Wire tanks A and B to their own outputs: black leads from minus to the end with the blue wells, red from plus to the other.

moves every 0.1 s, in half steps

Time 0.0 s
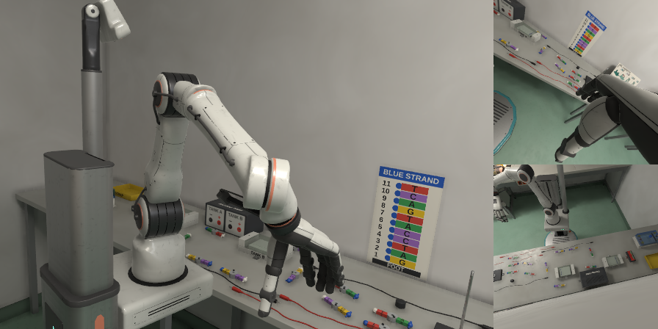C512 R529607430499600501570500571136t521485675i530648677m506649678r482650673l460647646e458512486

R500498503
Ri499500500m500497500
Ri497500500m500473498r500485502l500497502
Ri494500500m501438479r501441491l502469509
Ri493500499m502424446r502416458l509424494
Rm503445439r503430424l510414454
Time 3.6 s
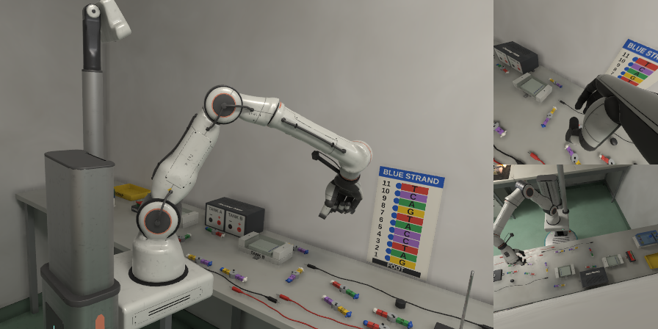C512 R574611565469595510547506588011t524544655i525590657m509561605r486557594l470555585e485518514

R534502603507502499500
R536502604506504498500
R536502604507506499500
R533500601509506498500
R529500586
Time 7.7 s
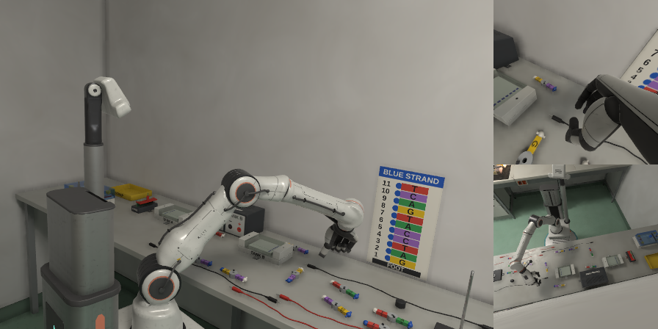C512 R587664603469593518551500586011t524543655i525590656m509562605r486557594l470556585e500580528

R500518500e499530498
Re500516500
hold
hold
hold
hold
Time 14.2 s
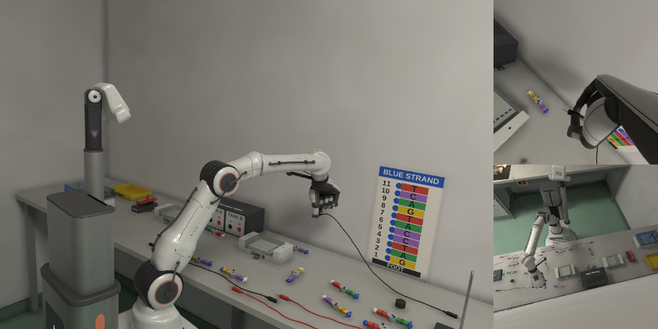C512 R582631627507600498544499590000t524552654i526578656m509564589r486561579l469560572e484576536

R491396540496504472500
R484396538496504472500
R475398533497506474500
R468400530500506474500
R458400528500506474500
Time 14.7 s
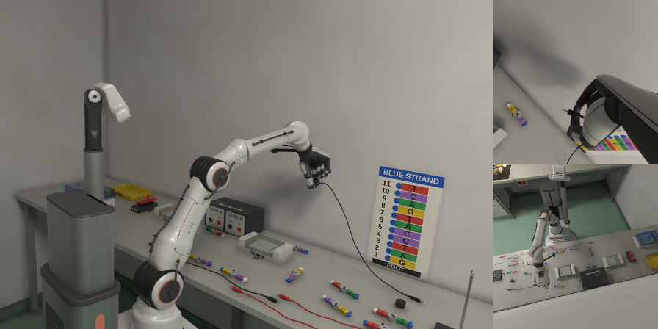C512 R577603637531595494547489587000t524552654i526578656m509564589r486561579l469560572e476573539

R450402524502504476500
R439408520503504478500
R433410515503504478500
R427416507503504478500
R421426496502504480500
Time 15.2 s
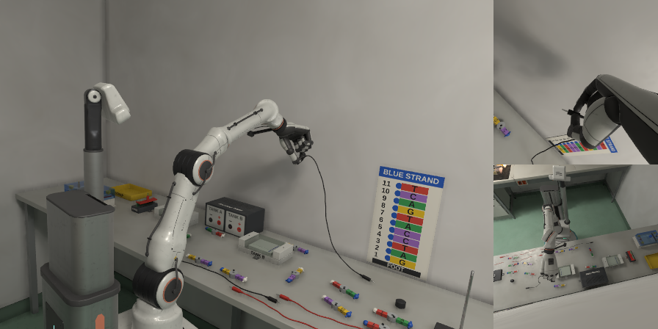C512 R561578641551586495548477585000t524552654i526578656m509564589r486561579l469560572e463568535

R412446478500504484500
R408466460496502485500
R416500444492502486500
R428534434487504490500
R450568440483506491500
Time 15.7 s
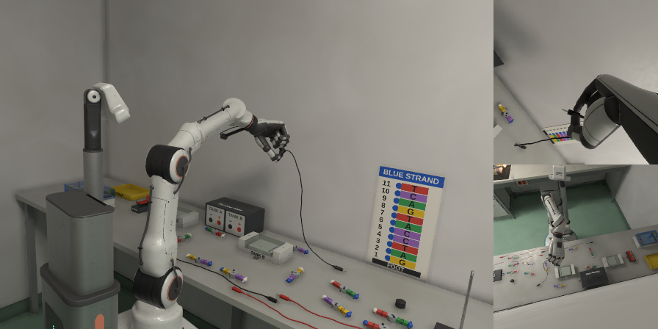C512 R539577628563577489546475585000t524552654i526578656m509564589r486561579l469560572e448562516

R472590451478508492500
R495606468475510491500
R514610482475510491500
R525612493474510490500
R530612497475508487500
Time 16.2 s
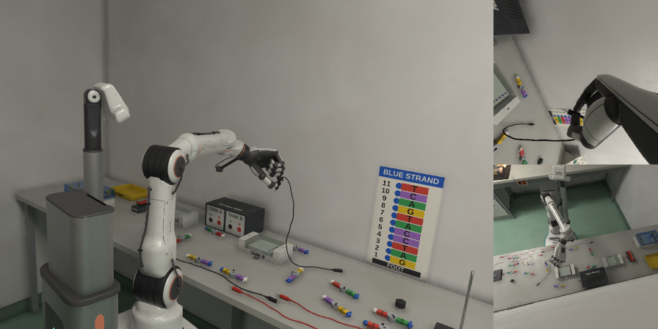C512 R541605621569565468551488585000t524552654i526578656m509564589r486561579l469560572e446562513

R533610500476506486500
R536612500476504486500
R534608501478502484500
R533606500479500486500
R526582500484498490500
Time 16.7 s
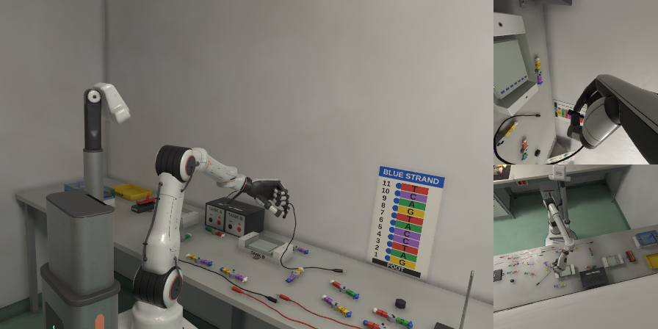C512 R550633621576547455552499585000t524552654i526578656m509564589r486561579l469560572e451564528

R519558498489498493500
R508526497495498497500
R502506496499498498500
hold
hold
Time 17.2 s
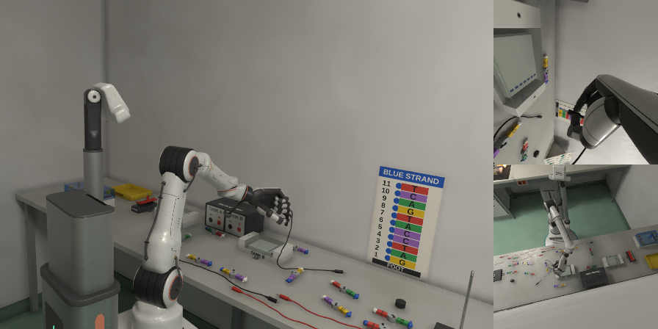C512 R552638621577543454551500586000t524552654i526578656m509564589r486561579l469560572e453565532

hold
hold
hold
hold
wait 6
R500512500
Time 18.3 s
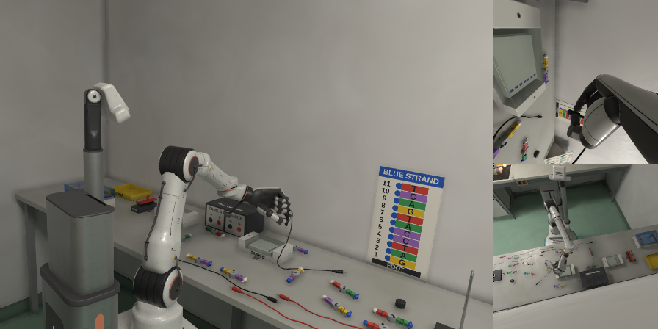C512 R552639621577544454551500586000t524552654i526578656m509564589r486561579l469560572e453565532

R500530503
R498548504
R497556505
R498552504
R498546501501500502500
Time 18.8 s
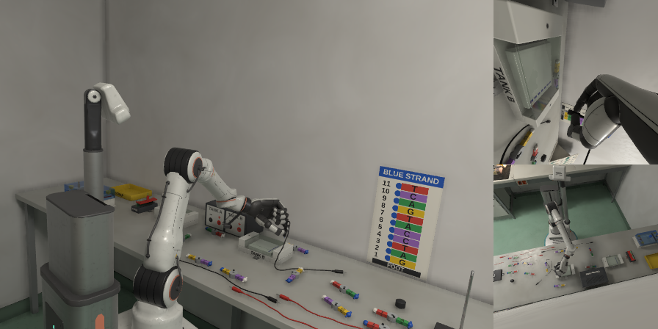C512 R552652623577544454551500586000t524552654i526578656m509564589r486561579l469560572e455567538

R499532498
R499518498
hold
R500500497
hold
hold
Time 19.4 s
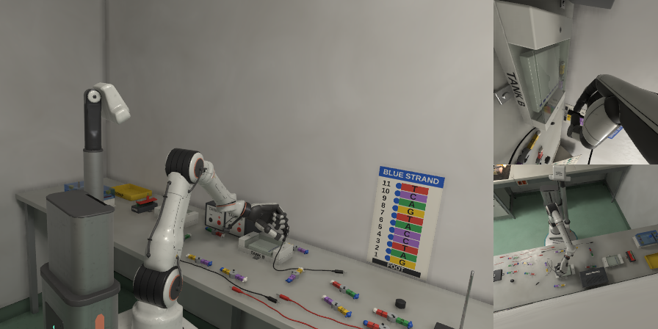C512 R551656623577544454551500586000t524552654i526578656m509564589r486561579l469560572e456568540

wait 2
R500500497
R500504497
R502508499
R502508499
R502506496
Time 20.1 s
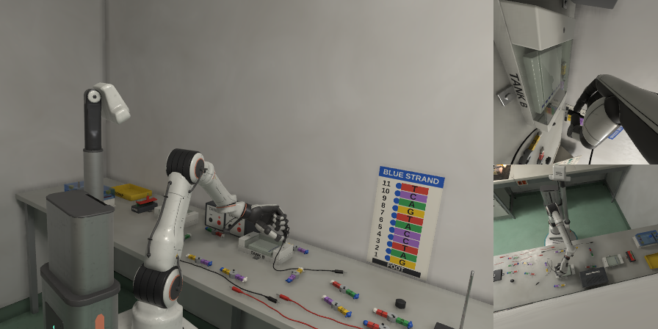C512 R552658623577544454551500586000t524552654i526578656m509564589r486561579l469560572e457569541

R502506496
R500506497
R499504498
R499504498
hold
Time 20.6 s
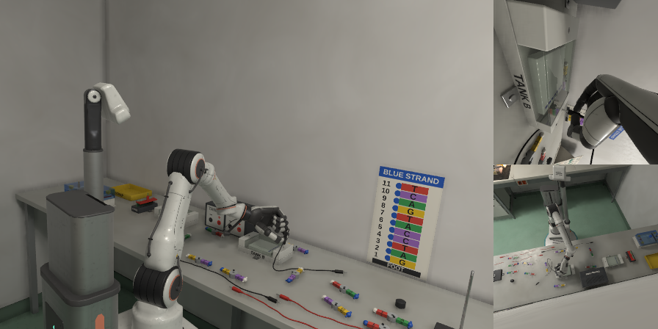C512 R552660623577544454551500586000t524552654i526578656m509564589r486561579l469560572e457569542

R500502497
R500504497
hold
hold
R500498497
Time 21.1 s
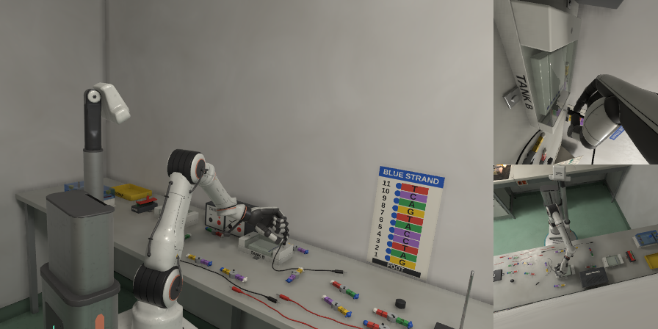C512 R552661623577544454551500586000t524552654i526578656m509564589r486561579l469560572e457569542

hold
hold
hold
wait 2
R497498500499500496500t503519491i504482489m500500502r500499501l501499501
R494500499496500488500t505528484i506474482
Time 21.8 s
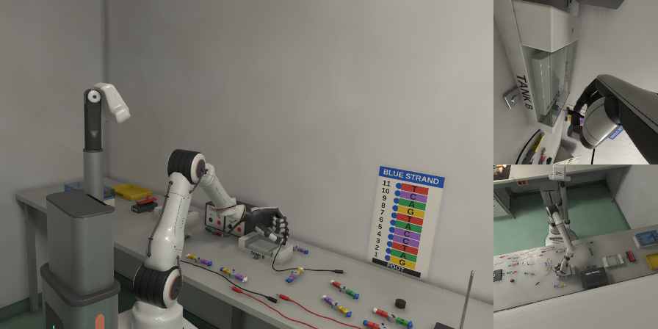C512 R552660623578542454551500586000t524552654i526578656m509564590r486561580l469559573e457569543

R493502501495500484500i506473481m500500501
R493502501495500481500t505529483i507472480m500500499r500501499
R493504501495500484500l500500499
R496504498
R500504497
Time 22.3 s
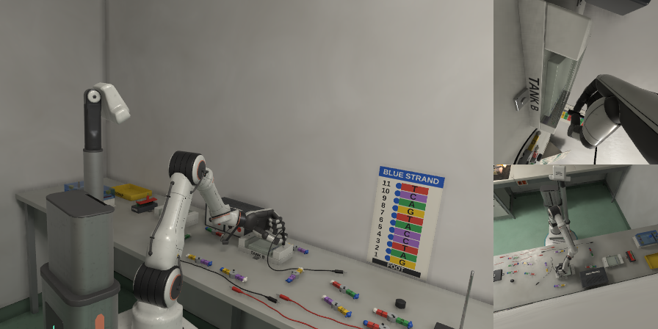C512 R551660623583531453551496586000t524553654i526578657m509564589r486561580l469559572e457572547

R500504497
R500506497
R500510497502500499500
R500512497
R500512497503500498500
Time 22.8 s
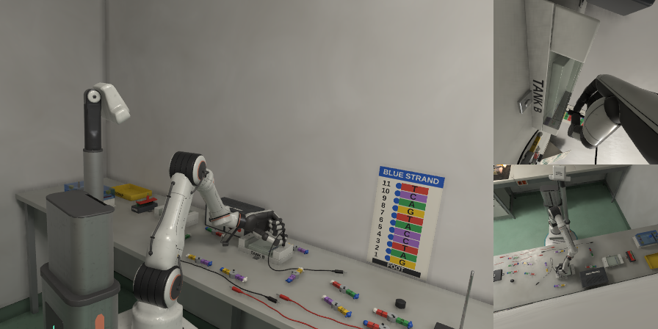C512 R551662623583531453551495586000t523553654i526578657m509564589r486561579l468559572e457572548

R498512497
R498516497503500498500
R499518498503500498500
R499520498502500499500
R499522498502500499500
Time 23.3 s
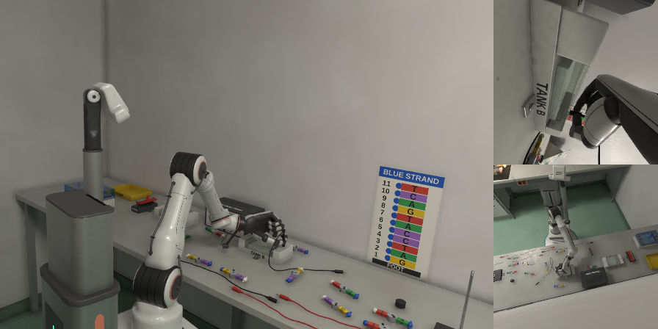C512 R551663623583531454551491586000t520554653i526579657m509564589r486561579l468559572e458573549

R499524498502500499500
R499522498
hold
hold
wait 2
R499504498t505515493i503484491
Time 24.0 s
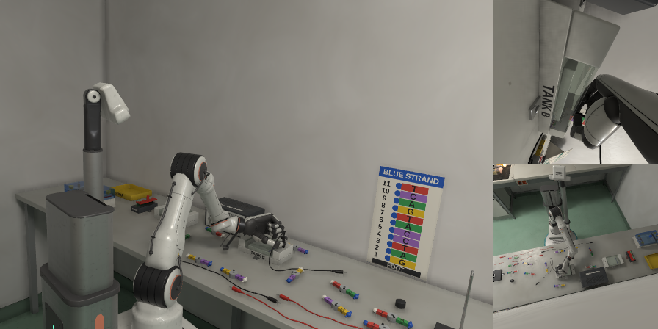C512 R551665623584531454551489586000t519554653i526578657m509564589r486561579l468559572e458573550

R499498498t499500500i500499500
R499496498t500499500i500501500
R499494498t500498500i500502500
R497494500t501498499i500502499
R494494502501500502500t500498499i500502499
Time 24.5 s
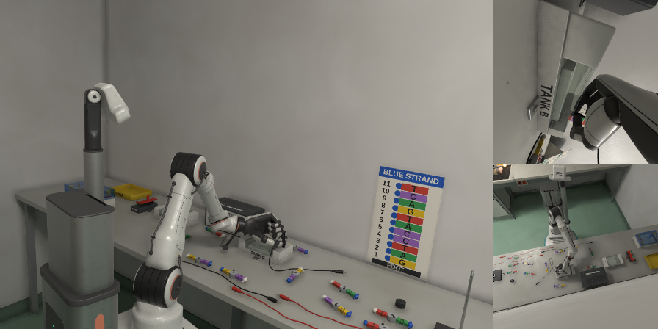C512 R550664623584530454550490586000t519551653i526581657m509564589r486561579l468559572e458573550

R485488507506500508500t502492500i499509499m500499506r500497504l501498504
R474476513508502514500t504492501i499509500m500499508r500496505l501498505
R466452519508504519500m500499508r500497509l501498508
R463432521507506522500t503498501m500500508r500499506l501499506
R464410513503508523500m500499508l500500504
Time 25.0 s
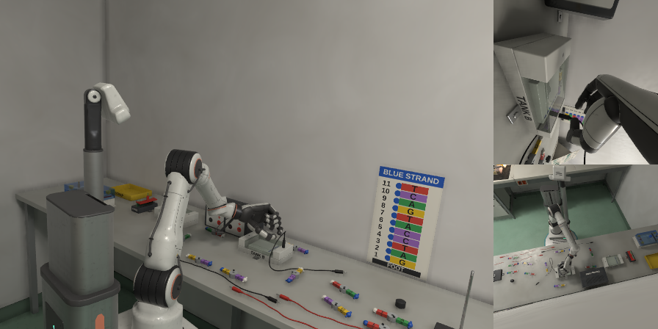C512 R544658627579542454553492584012t522543654i525590657m509562598r486557587l469556579e454569543

R468402497498510524500r500500503l500500502
R469406471494510528500t501500501r500500503l500500503
R467416445492508532500m499500501r500500503
R466430427491504535500t501500500r500500503l501500502
R469442418491502537500l501499501
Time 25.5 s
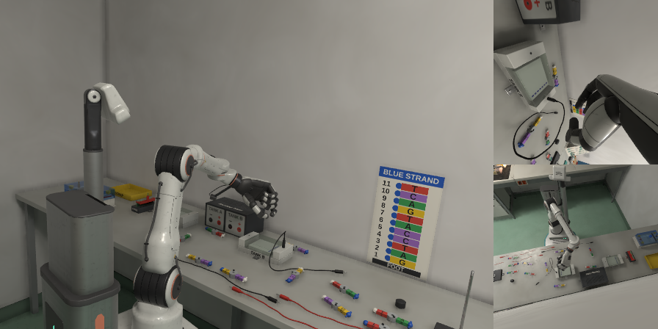C512 R533633618560559447559512580012t524543655i525591657m509561605r486557592l469556584e450564527

R472448413492500539500
R477454409494498538500
R486468404496498536500
R496484404497498538500
R510504406495502539500
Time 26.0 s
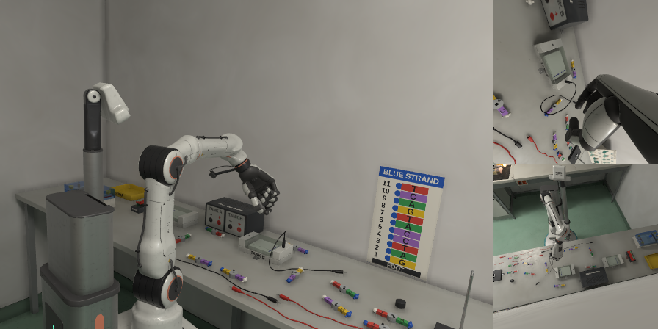C512 R526624594538574445547535581012t525543654i525591657m508561605r486557594l470555585e444562508

R522520412495504539500
R530532421498504540500
R536540429500502538500
R540546438503502536500
R541548442507502535500
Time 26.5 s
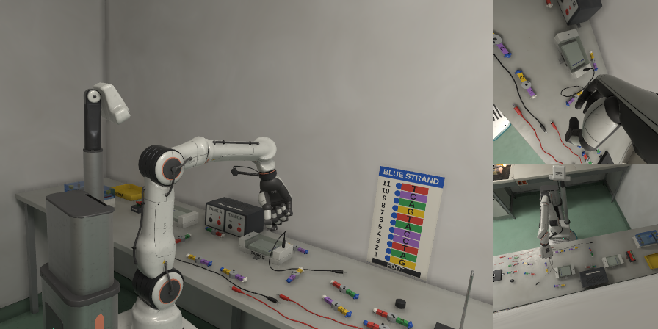C512 R532633574509583445532550581012t525543654i525591657m508561605r486557594l470555585e446562510

R543550444513502536500
R542550447517502532500
R539550449519502528500
R539548449523502526500
R537546450527502522500
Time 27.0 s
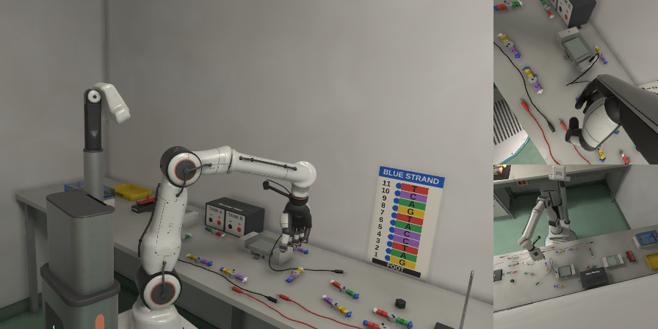C512 R542647560481590461518543589012t525543654i525591657m508561605r486557594l470555585e458563515

R537546450530502519500
R535546450532504515500
R534544453533506513500
R533544451535508509500
R530540457533508507500
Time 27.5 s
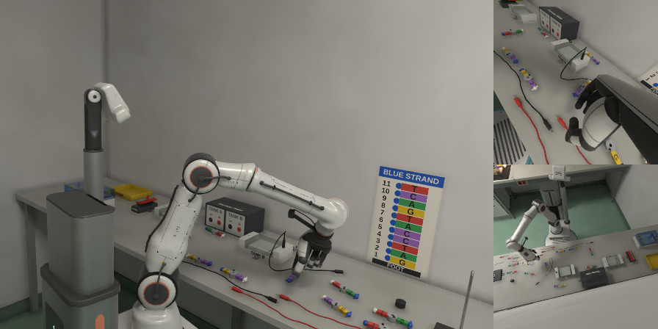C512 R550659550467594488517518597012t525543654i525591657m508561605r486557594l470555585e473566512

R521532466525508503500
R516522478518506501500
R505508491
R500502497
hold
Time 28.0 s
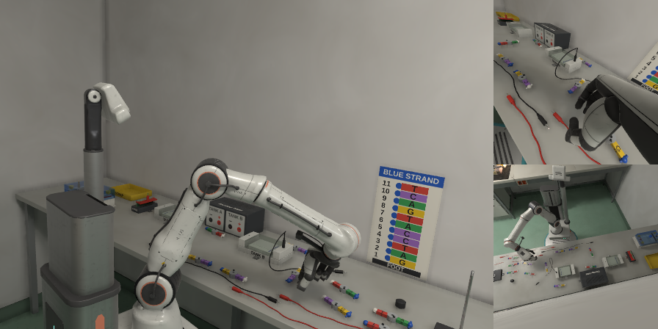C512 R555665545465593508522500598012t525543654i525591657m508561605r486557594l470555585e479569508

hold
hold
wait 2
R497498502
hold
hold
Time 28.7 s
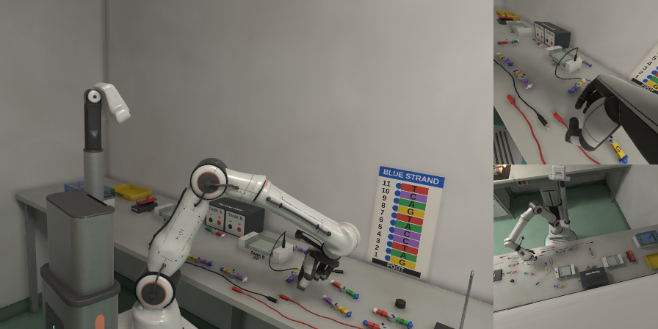C512 R554665545465593507522501598012t525543654i525591657m508561605r486557594l470555585e479569508

R499498498
hold
R493504501
R481514505
R466528509
R456538512502500499500
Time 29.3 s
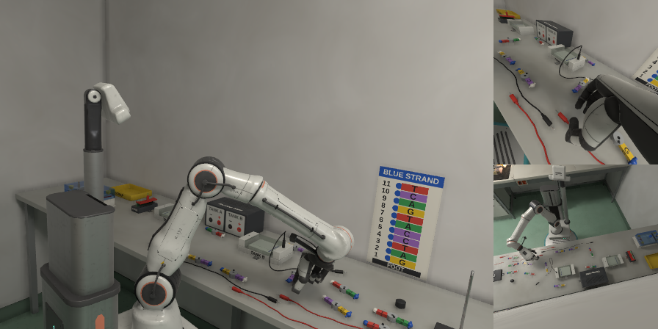C512 R549670546465593507522501598012t525543654i525591657m508561605r486557594l470555585e477568509

R457544510
R468546507
R481542505
R491530502
R497516500
